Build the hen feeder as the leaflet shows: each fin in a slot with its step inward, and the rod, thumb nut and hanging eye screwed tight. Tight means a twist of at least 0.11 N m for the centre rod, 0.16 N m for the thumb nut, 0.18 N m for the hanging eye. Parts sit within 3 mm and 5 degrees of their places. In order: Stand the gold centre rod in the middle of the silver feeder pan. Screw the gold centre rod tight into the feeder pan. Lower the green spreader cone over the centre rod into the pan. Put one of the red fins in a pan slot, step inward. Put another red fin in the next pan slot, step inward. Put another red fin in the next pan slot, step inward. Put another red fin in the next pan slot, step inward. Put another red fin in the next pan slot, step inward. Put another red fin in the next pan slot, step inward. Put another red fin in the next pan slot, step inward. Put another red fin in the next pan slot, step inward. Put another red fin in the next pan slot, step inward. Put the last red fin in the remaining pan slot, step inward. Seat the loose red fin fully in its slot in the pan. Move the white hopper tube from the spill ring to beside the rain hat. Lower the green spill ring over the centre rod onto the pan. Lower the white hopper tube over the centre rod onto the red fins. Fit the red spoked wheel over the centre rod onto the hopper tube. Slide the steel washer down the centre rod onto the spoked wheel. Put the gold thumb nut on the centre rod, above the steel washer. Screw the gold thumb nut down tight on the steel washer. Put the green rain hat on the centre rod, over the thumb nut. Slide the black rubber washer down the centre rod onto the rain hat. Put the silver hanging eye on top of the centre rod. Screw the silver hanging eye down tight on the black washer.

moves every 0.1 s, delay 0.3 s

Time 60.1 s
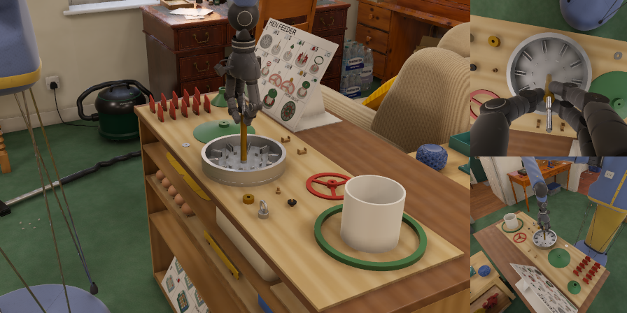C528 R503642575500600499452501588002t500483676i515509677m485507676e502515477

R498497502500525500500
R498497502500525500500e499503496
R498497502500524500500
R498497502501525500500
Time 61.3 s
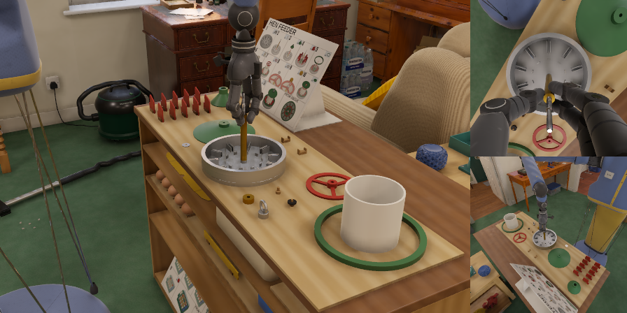C528 R503642575500600499557501582002t500483676i515508677m485507676e502519475

hold
R499498501
hold
hold
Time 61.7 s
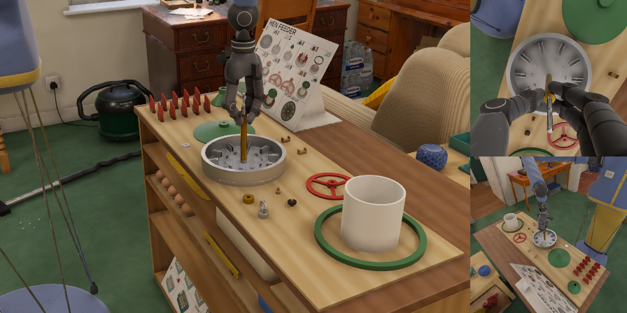C528 R503642575500600499569500572002t500484676i515508677m485507676e502520475

R499498501500501500500
R499498501500506500500
R499498501500510500500
R499498501500508499500
hold
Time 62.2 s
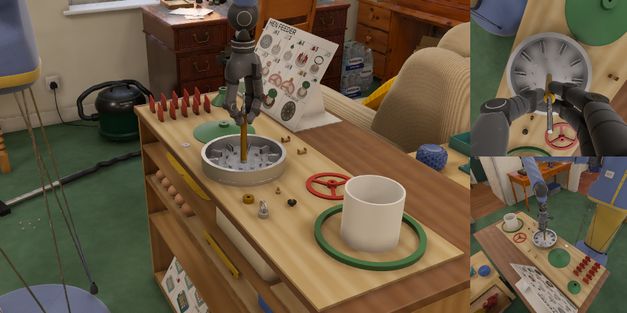C528 R503642575500600499568501573002t500484676i515508677m485507676e502520476

hold
Ri500488494
Rt500510495i500496497m500496497
R499498500500500500500t500495499i500512500m500512500
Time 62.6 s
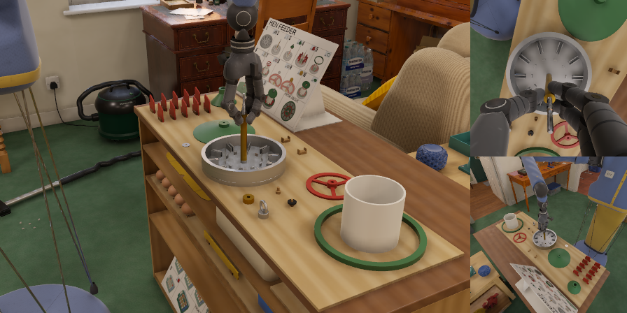C528 R503642575501600499574500567002t500484676i515508677m485508677e502520476

R499497500t500484501i500522502m500522502e499498497
R500488501t500482501i500522502m500521502e499485499
R499477501t500486501i500517501m500517501e498473499
R498462500t500495500i500508500m500508500e496470498
R497454500i500503500m500503500e494470493
R498454503500499500500e494465500
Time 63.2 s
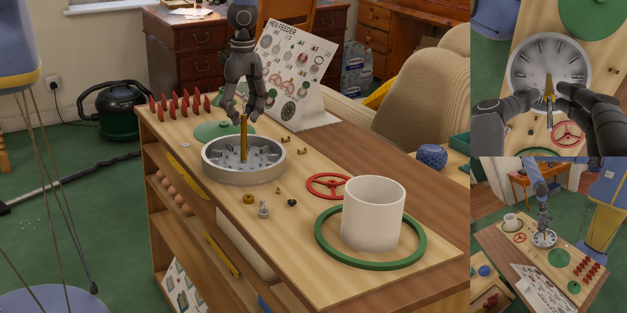C528 R503640575501600499574500567032t500471676i515525678m485525678e502518476

R497464507499497500500e496465508
R497479517498493499500e502472522
R496494528497489499500e507476538
R494505542497483497500e511482556
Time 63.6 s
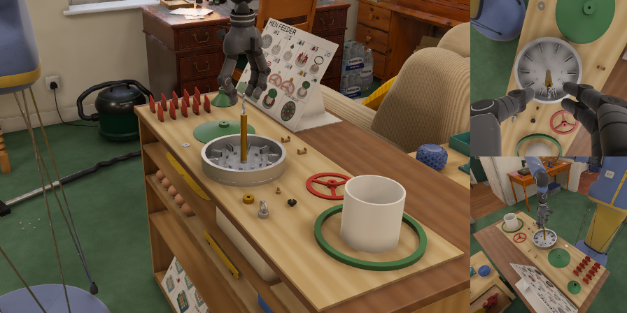C528 R503624575501600499574499567045t500466676i515533678m485533678e500503475

R491512551497479496500e512492565
R489515556497476495500e511500569
R489516559498475494500e508504570
R489517560499475494500e505507568
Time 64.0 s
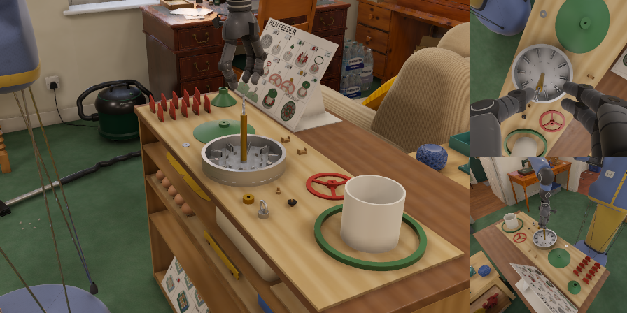C528 R502620587504600497562500578045t500466676i515533678m485533678e502492491

R489517561499474494500e502509566
R490517560500474493500
R490517560501474493500e499520553
R490516560501474493500
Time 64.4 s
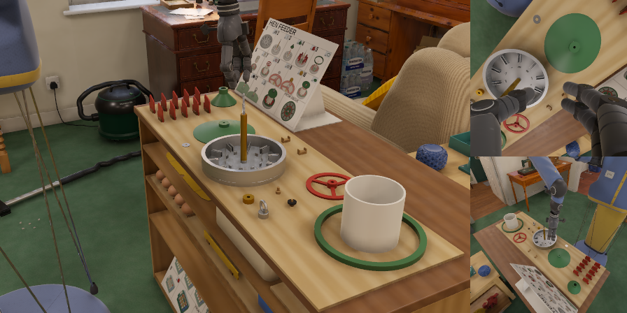C528 R499627611512599495531501595045t500466676i515533678m485533678e506492522

R490517559501474494500
R490517559502474494500e493516544
R490517559503474493500e492514540
R490517559504474493500e492516536
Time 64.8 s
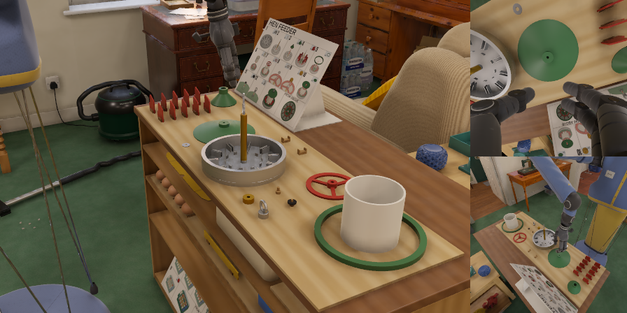C528 R496635637522598501493501600045t500466676i515533678m485533678e505497547

R490517559505474494500e493518530
R492517560505474495500e493518527
R492517558505475495500e493519525
R493517553506477496500e494519521
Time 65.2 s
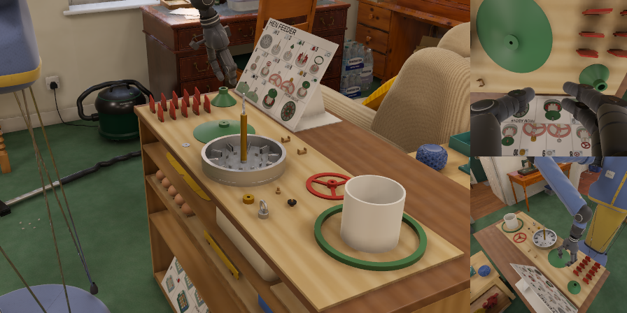C528 R492643662528595512457501590045t500466676i515533678m485533678e501503567

R494516546506480497500
R495515532505485498500
R497512519503491498500
R499507508502496499500
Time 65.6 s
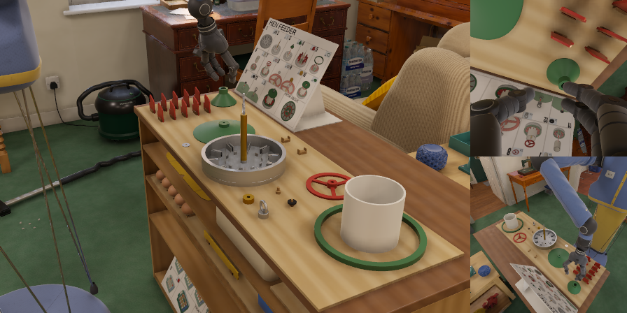C528 R489651687527593527428501569045t500466676i515533678m485533678e497509579

hold
hold
hold
R499508499
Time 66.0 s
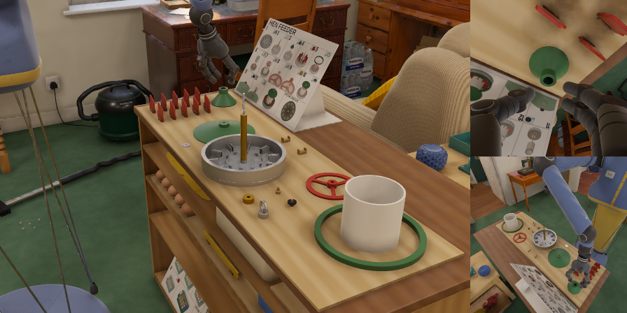C528 R488656697524591534418500558045t500466676i515533678m485533678e496515583

R499518497
R499522497
R499519499
R499511500
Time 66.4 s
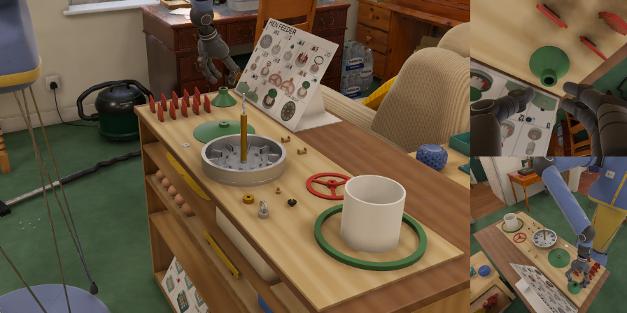C528 R488657696524591535418500557045t500466676i515533678m485533678e497516583

hold
hold
hold
Rt500504500i500495500m500495500
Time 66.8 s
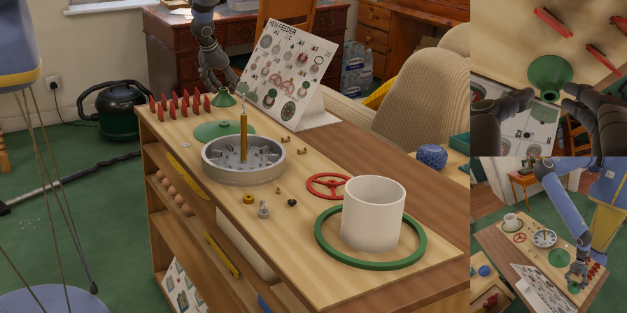C528 R488666696524591535418500557045t500466676i515533678m485533678e497522583

hold
Rt500504500i500495500
Rt500504500i500495500m500495500
Rt500504500i500495500
Rt500504500i500495500m500496500
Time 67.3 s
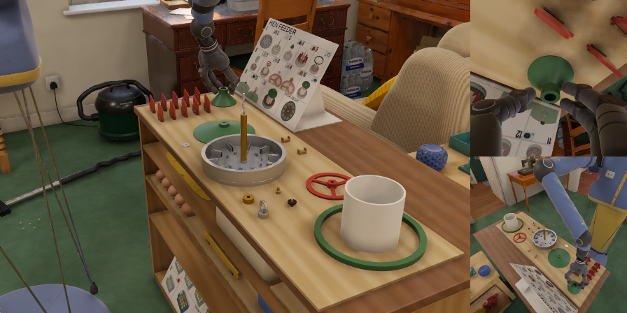C528 R488666696524591535418500557039t500468676i515530678m485529678e497522583

Rt500504500i500495500m500495500
Rt500504500i500501500
Rt500499500m500496500
Rm500495500
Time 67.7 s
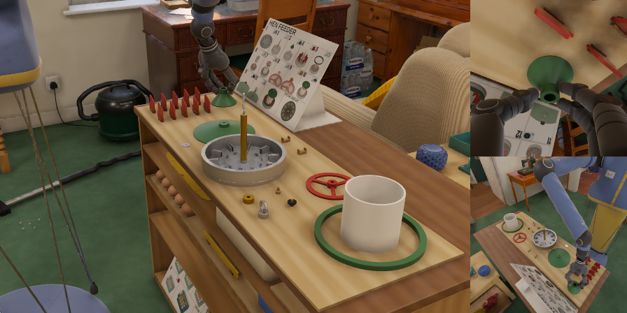C528 R488666696524591535418500557029t500473676i515524678m485525678e497522583

Rt500502500i500497500m500499500
Rt500508498i500494498m500496498
Ri500494498
R498497500t500506498m500496498
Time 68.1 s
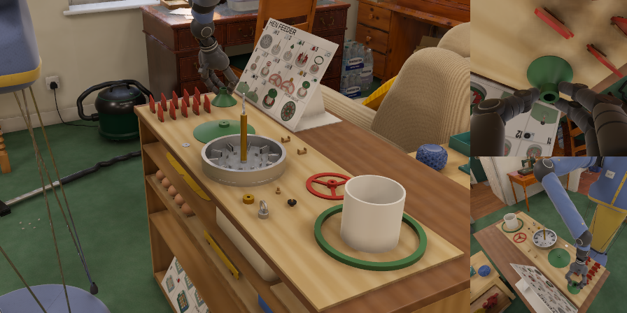C528 R488665696524591535418500557027t500474676i515525678m485521678e497522583

R498490500t500508498i500493498m500494498
R499481498500499499500t500509497i500492498m500493498
R501472487500497500500t500509497m500492498
R503469473500494500500t500509497i500492498e511473470
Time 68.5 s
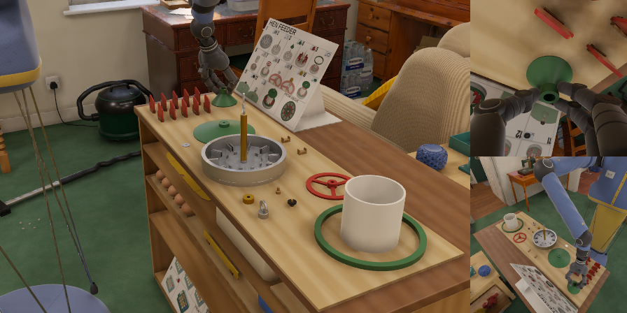C528 R488665695524591535418500557023t500476676i515523678m485520678e497522583

R506468457500492500500t500510497i500491498e515469454
R507469447500490500500t500511496i500490497m500494498e517471441
R508471441499488501500t500513496i500488496m500494498e516473433
R508472440499488501500e512474432
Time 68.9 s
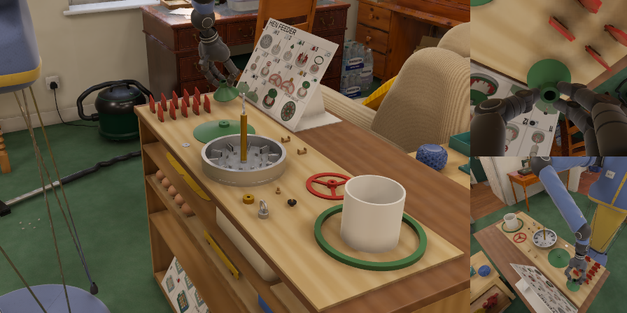C528 R489656690523590536416500554021t500477676i515523678m485517677e500514575

R508472441499488500500e509476429
R507472441499488500500i500487496e505477428
R508472440499487501500e501479426
R508471439499487501500e497479424
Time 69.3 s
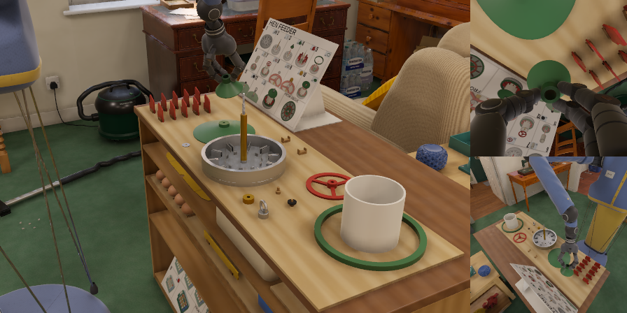C528 R492644666517590539408500540020t500478676i515523678m485517677e506501549

R508472440500488500500e492481427
R508473441499488500500e489485427
R508472441499488501500e485487425
R508471441499488501500e481488427
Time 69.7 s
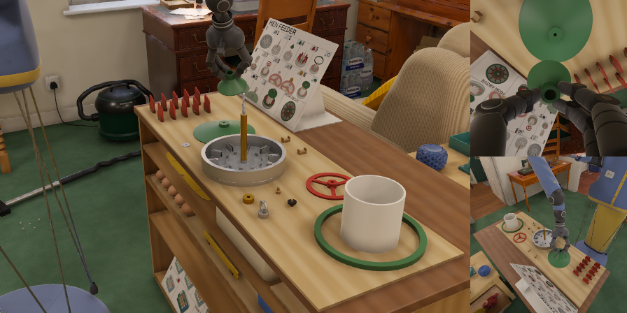C528 R495632641510591541403500523020t500478676i515523678m485517677e506491519

R508472440499488500500e477489429
R508473440499487500500e473490431
R508474440499487500500e471494433
R508475440499488501500
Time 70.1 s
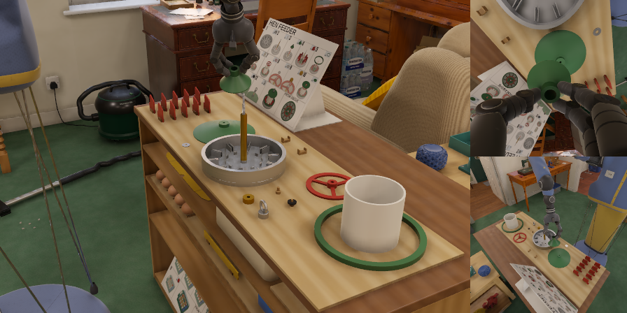C528 R499621616503591542400500507020t500478676i515523678m485517677e499484488

R507482445499489501500e473518437
R507490453499490500500e479536445
R505499466499493500500e487540462
R503505480499496501500e494529479
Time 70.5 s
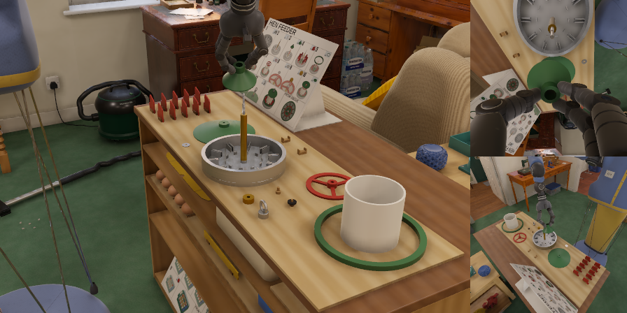C528 R502610591496591542401501489020t500478676i515523678m485517677e487482459

R500505492e498516491
R499501499499499500500e500507497
hold
hold
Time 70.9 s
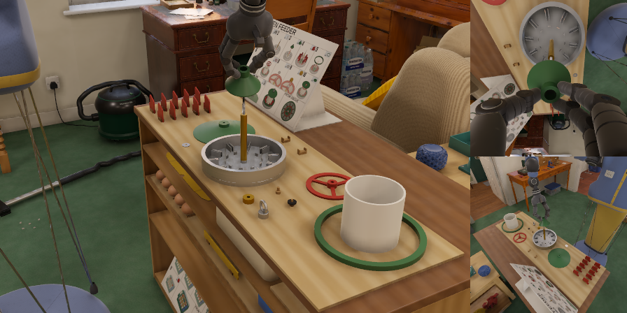C528 R504608576491590542402500479020t500478676i515523678m485517677e481495442

hold
hold
R499490500e498505496
R501483501499500500500e498507494
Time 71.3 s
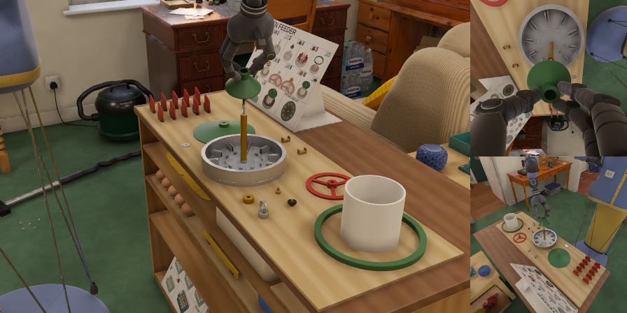C528 R504610575490591541403500477020t500478676i515523678m485517677e481496442

R510484501497500499500e503502503
R520492503495500499500e509494514
R527504504494500499500
R531515504493500499500
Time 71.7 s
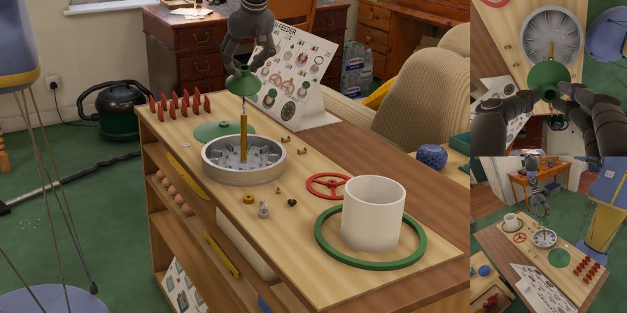C528 R504606575490591541403500478020t500478676i515523678m485517677e480497441

R533526504493500499500
R534535504493500499500e522504537
R534543503493500498500e522507538
R534548503492500498500t500512495i500486495m500495499e523512541
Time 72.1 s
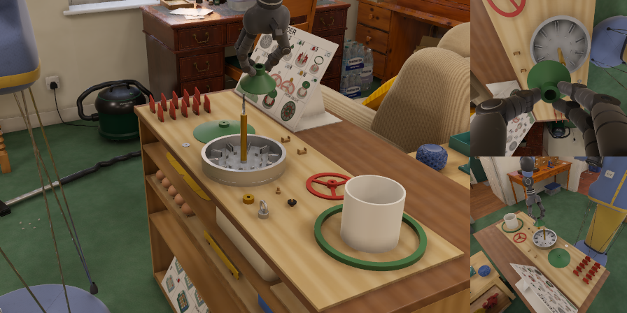C528 R515608575491594533403499477020t500478676i515523678m485517677e486495450

R533552503492500498500e523517544
R533552504493500498500e521520543
R532553503493500498500e519522542
R530551503494501498500e517526540
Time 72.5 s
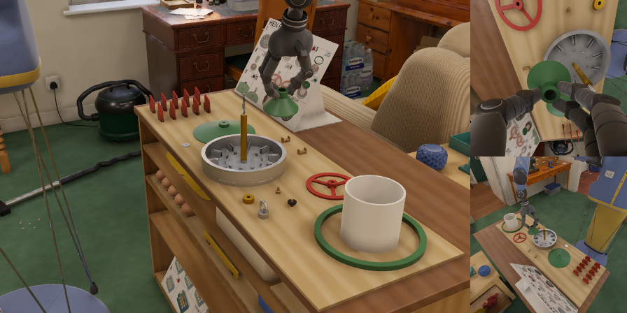C528 R530626576491597523403497477020t500478676i515523678m485517677e495497466

R524544503495501498500e514536531
R517537502496500498500e509542516
R508530500e505539507
R502522499499500498500e502530501
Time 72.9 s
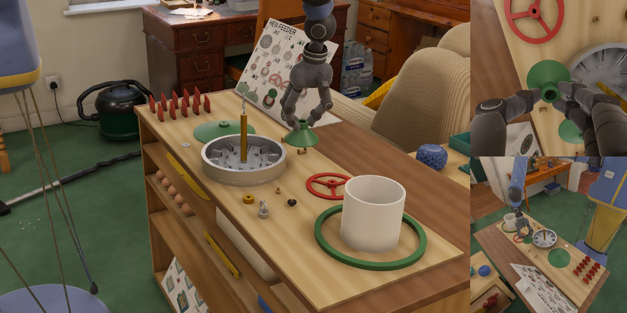C528 R545648577492599513403495477020t500478676i515523678m485517678e504506485

R499510500e501516500
Re501506501
hold
hold
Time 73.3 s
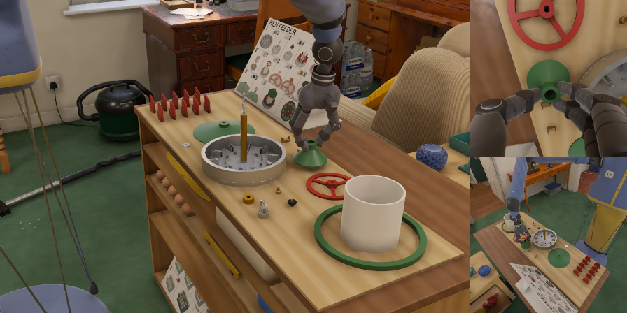C528 R550662577493599510403495477020t500478676i515523678m485517678e506520489

R499499501
R500501501
R499503501
R498504500
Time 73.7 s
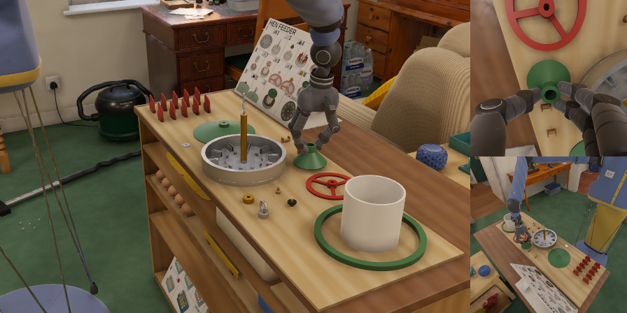C528 R549663577493599509403496477020t500478676i515523678m485517678e506521489

R499503500
R499501500
R499498500
hold
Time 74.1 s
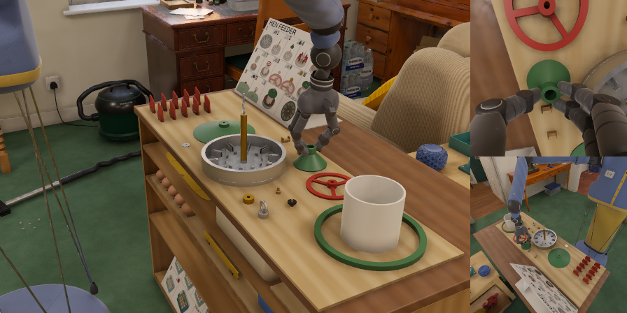C528 R550665577493599509403496478020t500478676i515523678m485517678e506522490

hold
hold
hold
hold
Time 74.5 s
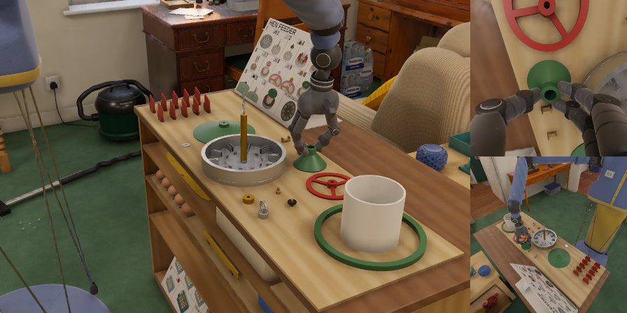C528 R550665577493599509403496478019t500478676i515523678m485517677e506522490

Rt500506498i500493498m500498499
Rt500501500i500499500m500499500
Rt500499500i500501500m500502500
Rt500497500i500503500m500503500
Rt500496500i500504500m500504500
R499498500501500500500t500492500i500508500m500512500
R499498499505500500500t500492500i500508500m500515500
R499498498509500501500i500504500m500510500
R498499497511501501500
R498499497512501501500
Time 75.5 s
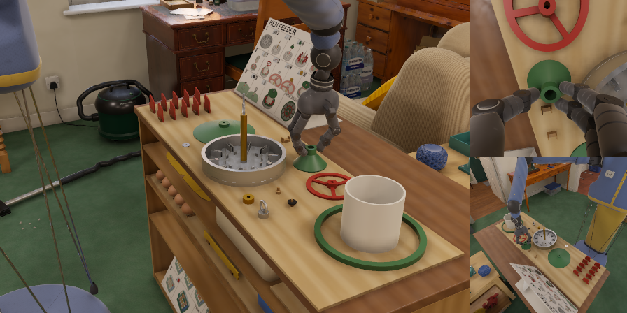C528 R550665577493599510403496478031t500472676i515528678m485523678e506522489

R498500498512500501500
R499500498512500501500
R499500498512501501500
R499499497511501501500
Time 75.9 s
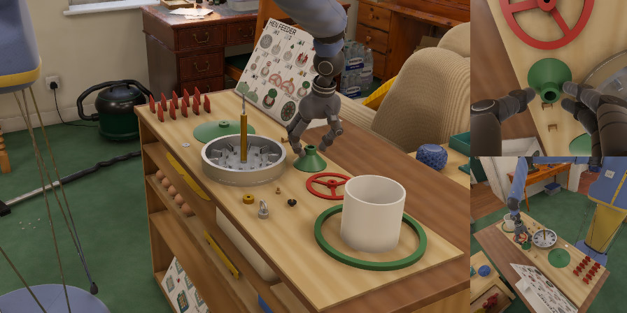C528 R550665576492597524402498478043t500467676i515533678m485533678e503526478

R499498499507500501500
hold
R498499501501500500500
hold
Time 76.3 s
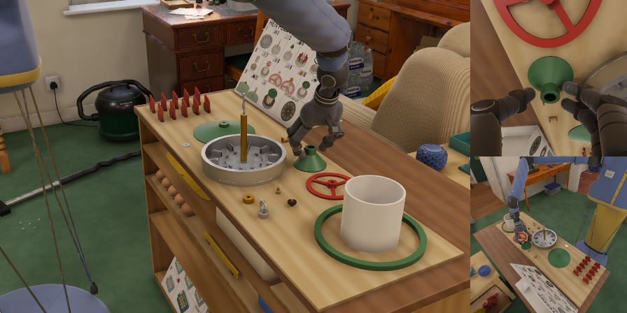C528 R550666576491592539402500478043t500467676i515532678m485533678e499530467

Rt500503501i500495500m500497501
R499499501t500504501m500496501
R499500501t500504500i500495500m500495500
Rt500506500i500495500m500494500
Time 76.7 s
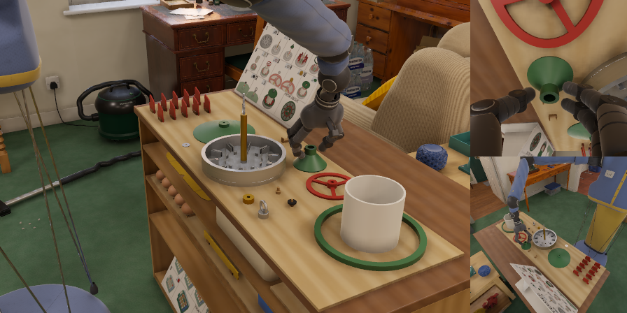C528 R550666576491591541402500478043t500467676i515532678m485533678e498531465

Rt500506500i500495500m500494500
Rt500505500i500499500m500495500
Rt500502500m500494500
Rt500500499m500494500
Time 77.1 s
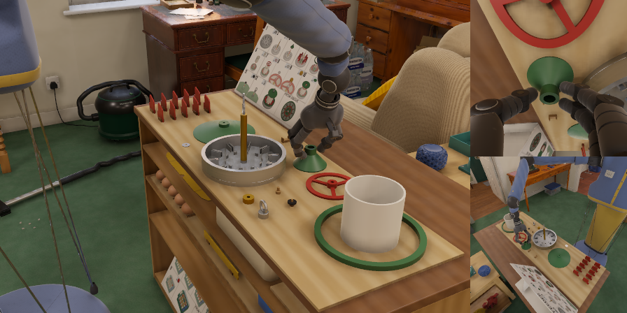C528 R550666576491591541402500478034t500471677i515527678m485528678e498531466

Rm500494500
Rt500504499i500497499m500498499
Rt500510497i500493498m500495497
Rt500511497i500493498
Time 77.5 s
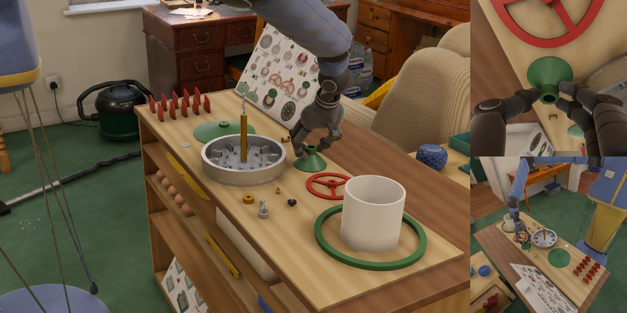C528 R550666576491591541402500478027t500475677i515526678m485521679e498531466

Ri500493498m500494498
Rt500510497i500491498m500493498
R498498500t500511496i500491497m500492497
R498489500t500512496i500490497m500491497
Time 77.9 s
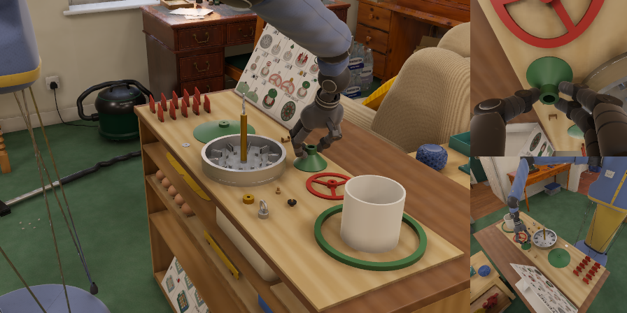C528 R550666576491591541402500478025t500476676i515526678m485520678e498531466

R497477500i500490497m500490497
R491465500t500512496m500489496e496483490
R483457500m500488496
R475450500t500513496i500491498
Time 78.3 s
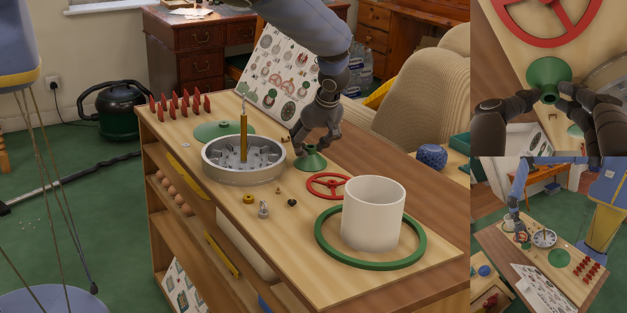C528 R550665576491591541402500478022t500478676i515523677m485521678e498531465

R469446499m500487496
R466444499e487478479
R465445499500499501500
R465445500
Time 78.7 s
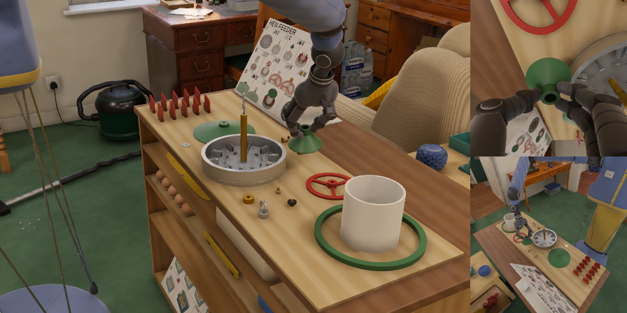C528 R545651576491591542402501479022t500478676i515523677m485521678e494523458

R465448500
R469454500e488484485
R473462500
R475474500
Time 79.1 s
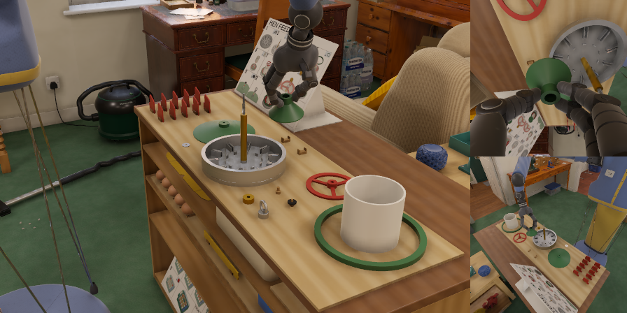C528 R530625575492590542402501478021t500478676i515523678m485521678e488514447

R475482500
R469490499500499501500
R464494499
R470500500
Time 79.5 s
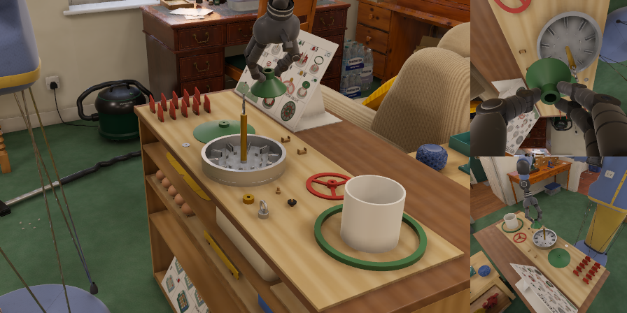C528 R518610575492590542402501478021t500478676i515523678m485521678e483509441

R481505500
R491505501
R497502501500499501500
hold
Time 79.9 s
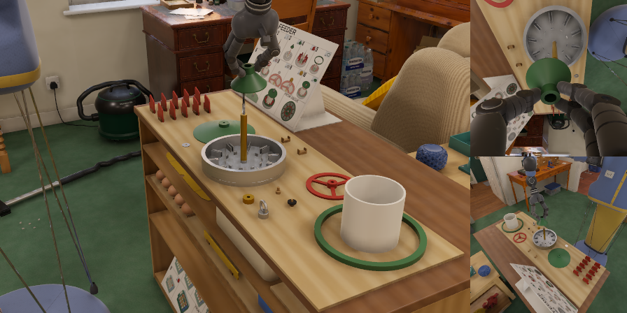C528 R506607575491590542402501478021t500478676i515523678m485521678e480509438

R499498500
hold
hold
R499507502493500502500e512500519
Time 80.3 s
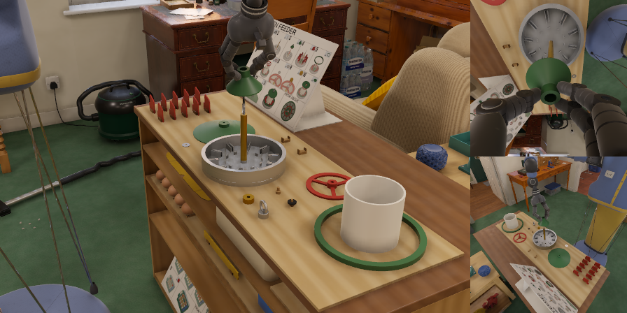C528 R504609575490590542403500477021t500478676i515523678m485521678e480510438

R500515503487500504500
R500521504489500503500
R499522502496500501500
R497525499
